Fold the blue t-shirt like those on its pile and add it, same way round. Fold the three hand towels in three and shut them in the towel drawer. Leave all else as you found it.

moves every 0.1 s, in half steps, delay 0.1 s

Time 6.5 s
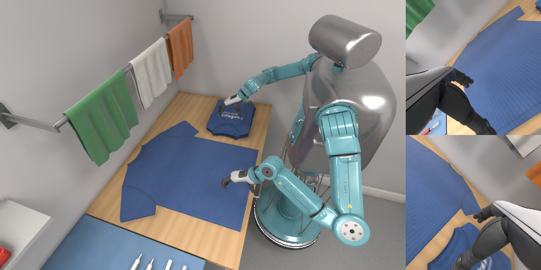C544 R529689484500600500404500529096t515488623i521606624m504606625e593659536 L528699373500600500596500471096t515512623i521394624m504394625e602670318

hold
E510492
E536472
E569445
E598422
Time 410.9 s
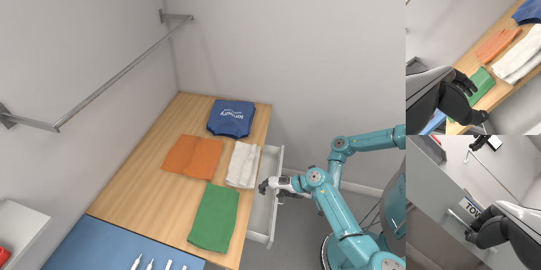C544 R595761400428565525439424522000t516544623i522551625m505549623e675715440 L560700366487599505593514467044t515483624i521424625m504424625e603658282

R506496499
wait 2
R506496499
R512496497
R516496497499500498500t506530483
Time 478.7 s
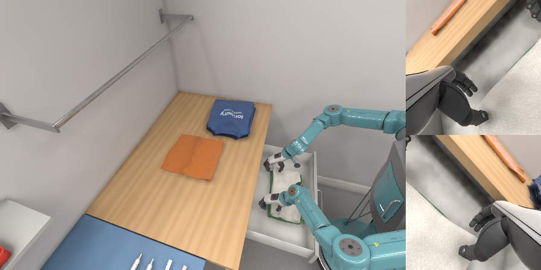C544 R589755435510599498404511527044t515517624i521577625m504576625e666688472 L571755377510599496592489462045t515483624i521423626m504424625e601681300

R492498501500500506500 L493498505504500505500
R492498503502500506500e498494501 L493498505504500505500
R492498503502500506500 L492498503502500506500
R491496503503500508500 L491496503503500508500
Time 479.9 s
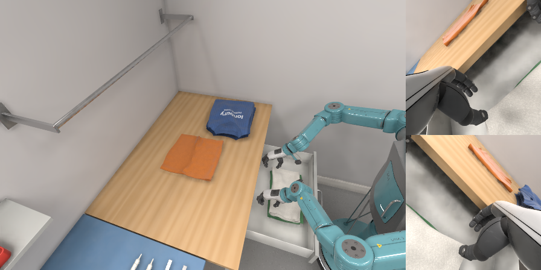C544 R585743436501600499404502527044t515517624i521576625m504577625e666683474 L568743378502600499592498461044t515483624i521424626m504424625e600676298

R509444497 L509444497e496470489
R509442497 L509442497
R504444499 L504444499
R496446501 L498446501
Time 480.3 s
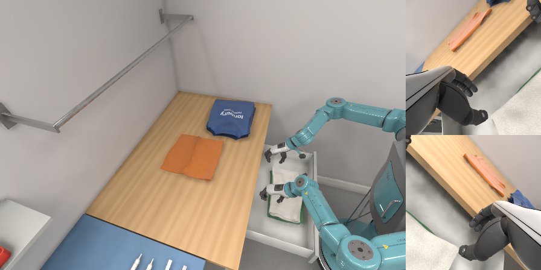C544 R587731435501600499404502527044t515517624i521576625m504577625e667678476 L570731378502600500592498461044t515482624i521424626m504424625e600670296

R487450505e491468499 L487450505
R479456507 L477454508
R474460510 L472460510
R470464511 L472464510
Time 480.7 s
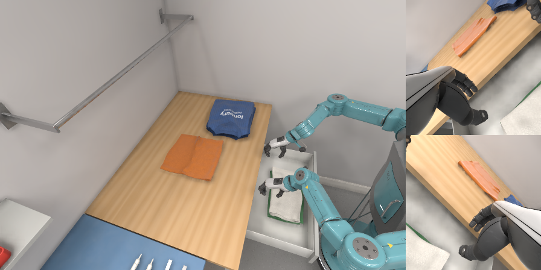C544 R583721436502600499404502527044t515517624i521576625m504577625e664672476 L566721379502600499592498461044t515482624i521424626m504424625e599666297

R470468511 L472470510
R476476509 L476476509
R485486505 L485486505
hold
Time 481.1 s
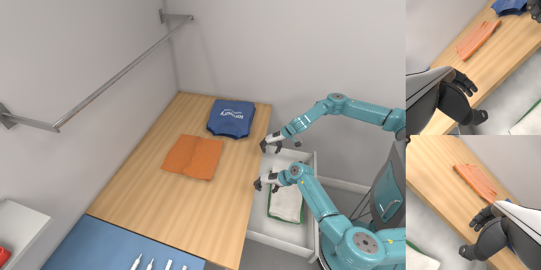C544 R578716438502600499404502527044t515517624i521576625m504577625e662670473 L561716381502600499592498461044t515482624i521424626m504424625e599663300

hold
hold
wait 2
L498502501
R501502502
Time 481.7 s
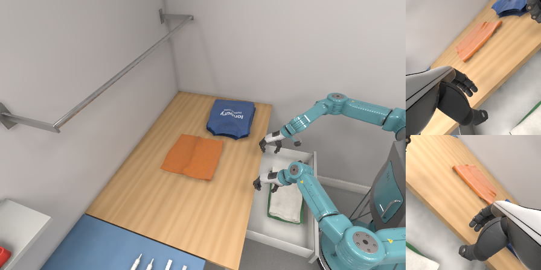C544 R578716438502600499404502527044t515517624i521576625m504577625e662670473 L561716381502600499592498461044t515482624i521424626m504424625e599663300

hold
R500500500
hold
B501500500
B509498500
B522495500
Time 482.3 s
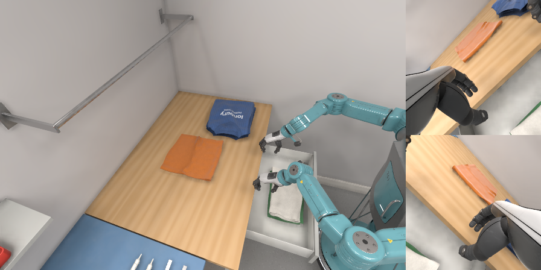C544 R578716439502600499404502527044t515517624i521576625m504577625e662670474 L560716381502600499592498461044t515482624i521424626m504424625e599664300

B536493500
B547491500
B553489500
B553489500
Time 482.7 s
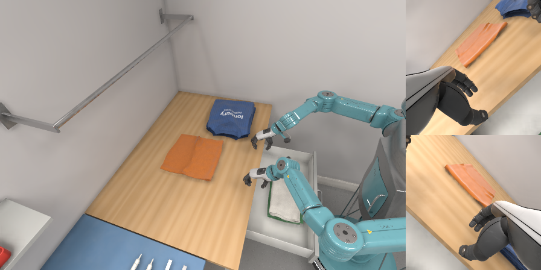C544 R565716446502600499404502527044t515517624i521576625m504577625e649670481 L548716389502600499592498461044t515482624i521424626m504424625e586664308

B549490500
B539492500
B525495500
B510498500
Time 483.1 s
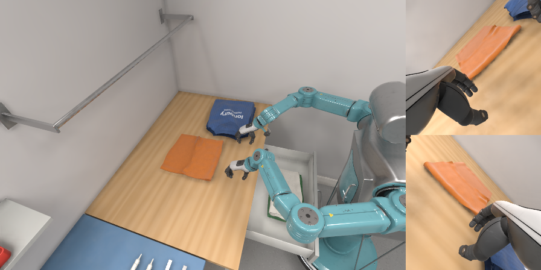C544 R545717459502600499404502527044t515517624i521576625m504577625e628670494 L527717401502600499592498461044t515482624i521424626m504424625e565664321

hold
hold
hold
hold
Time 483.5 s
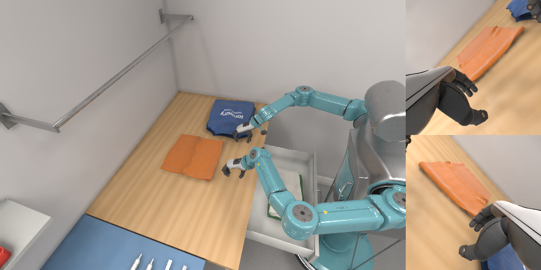C544 R544716459502600499404502527044t515517624i521576625m504577625e628670494 L527716402502600499592498461044t515482624i521424626m504424625e565664321

hold
hold
R491502503501500502500 L491502503501500502500
R479502507501500504500 L477502508501500504500
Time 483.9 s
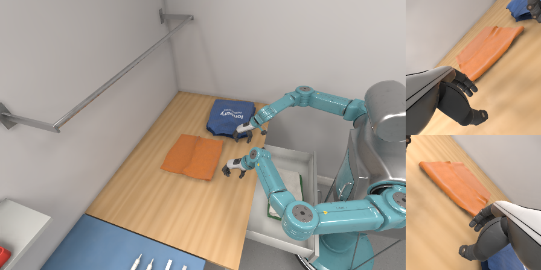C544 R544716459502600499404502527044t515517624i521576625m504577625e628670494 L527716402502600499592498461044t515482624i521424626m504424625e565664321

R472504510501500504500 L471502513501500504500
R468504512501502504500 L465502515502500506500
R464504513502502506500 L460504514502500506500
R460504514503500508500 L459504515502500506500
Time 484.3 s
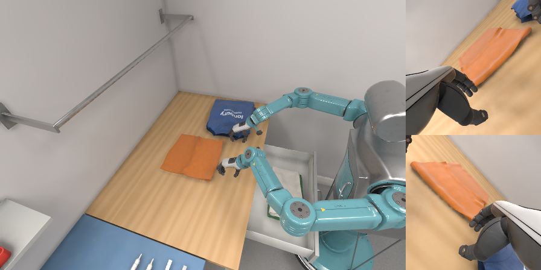C544 R538717462499600500404499528044t515517624i521576625m504577625e626671492 L520717405498600501592502461044t515482624i521424626m504424625e565665324

R460504514503500508500 L457504517503500508500
R461504516503502508500 L457504517503500508500
R462504514501502508500 L460504514503500508500
R466504512502500506500 L462504514505500507500
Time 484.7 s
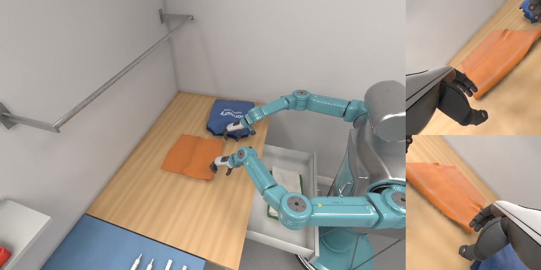C544 R528718465493600502404493528044t515517624i521576625m504577625e622672487 L509718409493600502592507461044t515482624i521424626m504424625e565667331

R472504510502500506500 L469504513
R478502510 L476502509501500504500e500498519
R487502505 L487500505
R494500502501500502500
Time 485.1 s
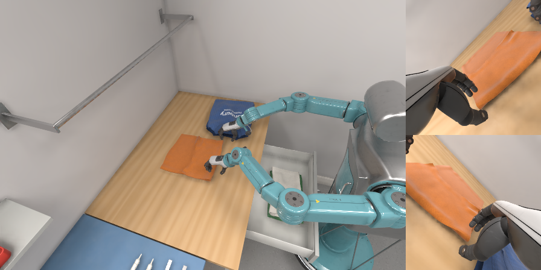C544 R523719467491600503405490528044t515517624i521576625m504577625e620673484 L504718411491600504592510461044t515482624i521424626m504424625e565667334

L500500500
hold
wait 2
R502498499
R501498497
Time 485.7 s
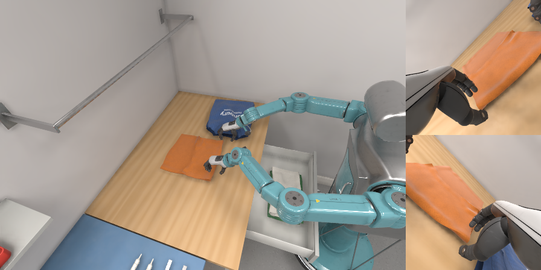C544 R523718467490599503405490528044t515517624i521576625m504577625e620673484 L504718411491599504592510461044t515482624i521424626m504424625e565667334

hold
hold
hold
R494504502 L496504501
R486508503 L491508503501500502500
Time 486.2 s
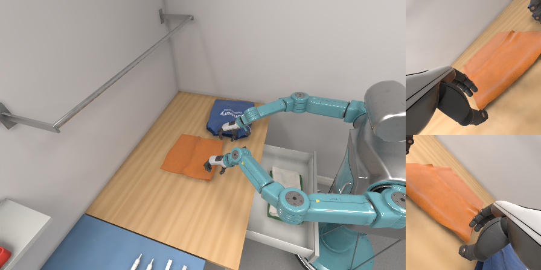C544 R523718467490599503405490528044t515517624i521576625m504577625e620673484 L504718411491599504592510461044t515482624i521424626m504424625e565667335

R482512504 L487512505
R481512505501502502500 L486516503
R481516505 L487518505
R480518503501500502500 L486520503501500502500
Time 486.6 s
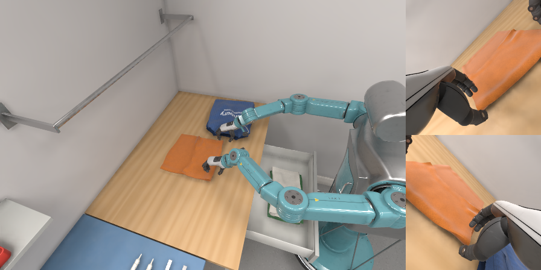C544 R519720468490599503405489529044t515517624i521576625m504577625e618674481 L501721411490599504592511461044t515482624i521424626m504424625e565669337

R484520504 L491520503
R490522502501500502500 L494522502501500502500
R494524500 L496524501
R498524501e499504496 L497524499
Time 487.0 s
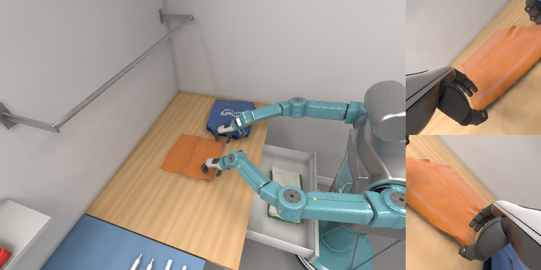C544 R516725468489599503405488529044t515517624i521576625m504577625e616676477 L499725412489599505591512461044t515482624i521424626m504424625e566672339

R500524500 L500522500
R501522502 L503520501
R500520500 L500518500
R500516500 L500514500
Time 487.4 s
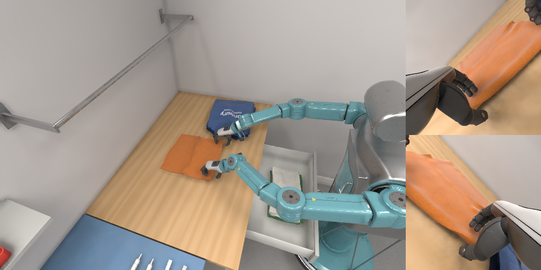C544 R516730469488599503405488529044t515517624i521576625m504577625e616678475 L499731412489599505591512461044t515482624i521424626m504424625e566675340

R500510500 L500508500
hold
hold
R498502501501500502500t500505500i500495500m500496500 L498502501501500502500t500495500i500506500m500505500
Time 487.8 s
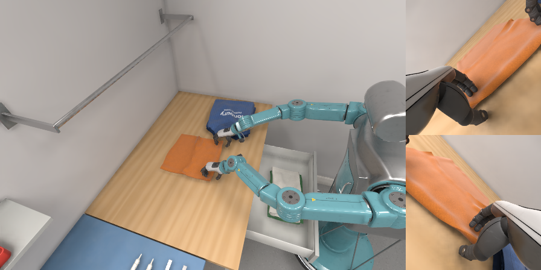C544 R516732469488599503405488529044t515517624i521576625m504577625e616678475 L499732412489599505591512461044t515482624i521424626m504424625e566675340

hold
R498502501501500504500i500495500m500496500 L498500501501500502500i500506500m500505500
Rt500504500i500495500m500496500 L498500501501500504500t500496500i500506500m500505500
R498502501501500504500t500504500i500495500m500496500 L498500501t500496500i500507500m500505500
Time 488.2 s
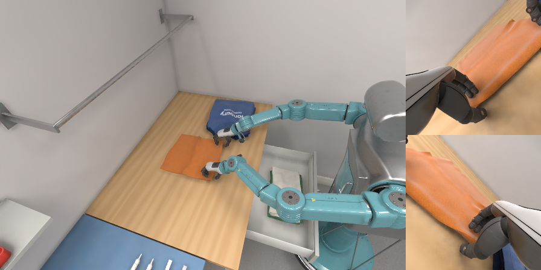C544 R515732469486599504405486529034t515522624i521571625m504572625e616679476 L499732412486599506591515461033t516478624i521430626m504430625e566676339

R496502501501500504500t500504500i500495500m500496500 L498500501501500504500t500496500i500507500m500505500
Rt500504500i500495500m500496500 Lt499496500i500507500m500505500
R498502501501500504500t500504500i500495500m500496500 L498502501501500502500t499495500i500507499m500505500
R498500501t500504500i500494500m500496501 L496500501501500504500t500495500i500508499m500505500
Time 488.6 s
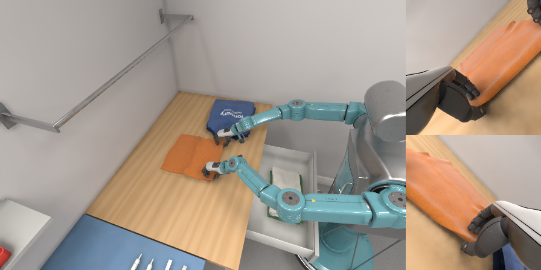C544 R515732469484599505406484529026t515525624i521566626m504567625e616679476 L498732413485599506591517462023t515474625i521437626m504435625e566676339

R498500501501500504500t500504500i500494500m500496501 Lt500495500i500507499m500505500
R496500501499500504500t500505500i500494500m500495500 L498500501503500503500t500495500i500506500m500505500
R498500501499500504500i500494500m500494500 L498500501t500494500i500506500m500506500
R498500501t500505500i500493500m500494500 L498500501501500504500t500493499i500507499m500506499
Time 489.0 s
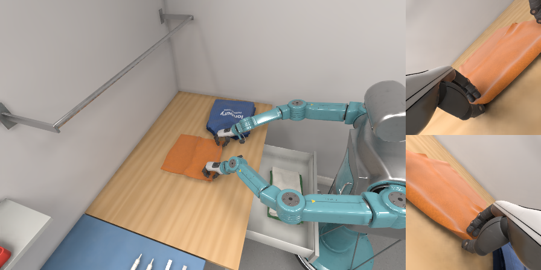C544 R514731469481598505406480528014t516531625i521559626m504561626e617680477 L498731413482598508590520462014t515470625i521442627m504441626e566676338

R498500501501500502500t500505500i500493500m500494500 Lt500498499i500509498m500507499
R497500499501500504500t500505500i500492499m500494500 L498502501501500504500t500498499i499505498m500507499
R498500501501500504500t500506499i500492498m500494499 L496500501
Rt500506499i500493498m500493499 Li499503499m500506499
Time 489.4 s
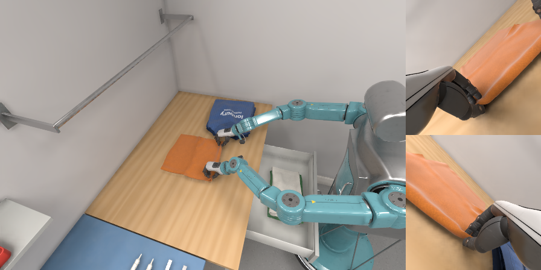C544 R514731469479598506407478528005t515534625i521553626m504556626e617680477 L497731413480598509590522462011t515471625i522444626m504446626e566677338

Rt500505499m500493499 Lm500506499
Rt500502499i500497499m500494499 Lm500506499
Rt500509498i499493498m501496498 Lt502482495i499512496m500506497
Rt502525491i498484493m501492495 Lt503468488i498521491m501510494
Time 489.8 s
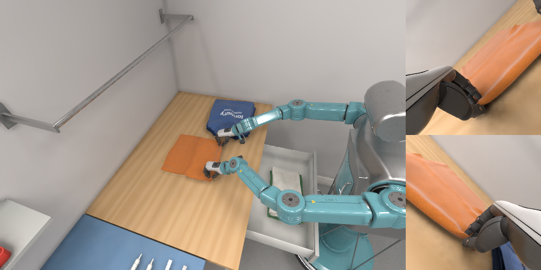C544 R514731469478597506407478528003t515533625i521551626m504551626e617680477 L497731413480597509590522462008t515470625i521445626m504449626e566677338

Rt504537483i497475488m501488493 Lt505458480i498528485m501514491
Rt505540479i497472485m501486492 Li497524487
Rt505540479
Ri497473485
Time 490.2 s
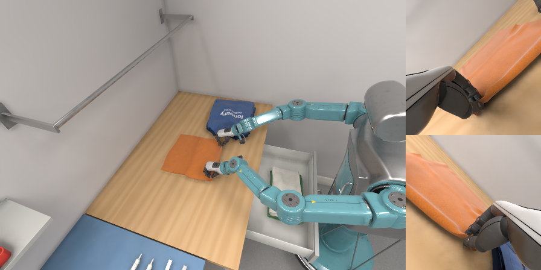C544 R514731469478597506407478528000t515535625i521550626m503550625e617680477 L497731413480597509590522462000t516464624i521449625m506450625e566677338

L500502500
R499500498t505540479 L500500500i497525486m499514492
R502490499 L500490500e497488499
R504478499 L499478498e497480497
R506470500 L499470498t504463481i497526486
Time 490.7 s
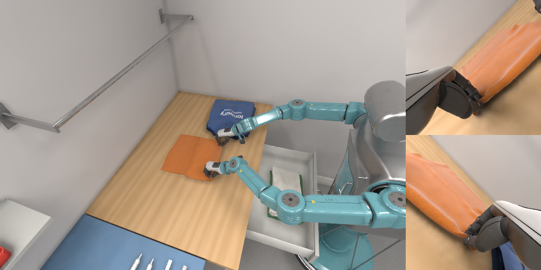C544 R514730469478597506407478528000t515536625i521550626m505550625e618679478 L497730413479597509590522462000t516464624i521449625m504451625e566674337

R508466497 L499466498
R506464498 L500462500
R502462499 L500460500
R501458502501500502500 L500456500501500502500
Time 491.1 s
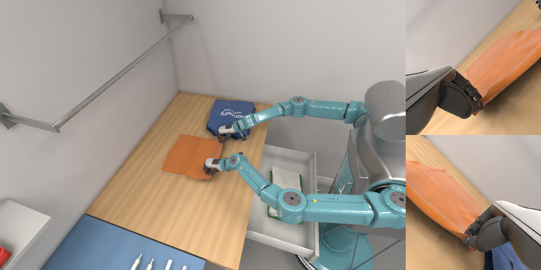C544 R515723469478597506407477528000t515536625i521550626m505550625e618676480 L497723413480597509590522462000t516464624i521449626m504451625e566672336

R501454502 L499454498m502514492
R502450499 L500452500501500502500
R500450500501500502500 L500448500501500502500m502514492
R500446500e500468506 L502448499501500502500t505462481i497527486
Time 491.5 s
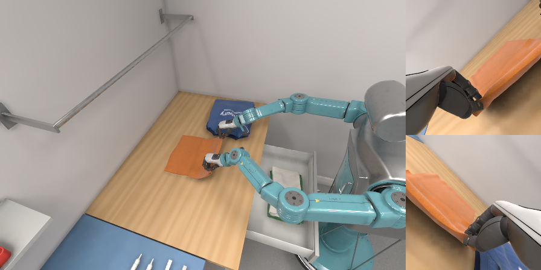C544 R515712469477597506407476528000t515536625i521550626m505550625e619671482 L497712413478597509590524462000t516464624i521449626m503452625e565666335

R500446500501500502500 L500444500501500502500e499468496
R500444500501500502500 L500444500501500502500e499466498
R502442499501500502500 L500442500501500502500m502514492
R504440499501500502500 L504442499501500502500t505461480i497528485
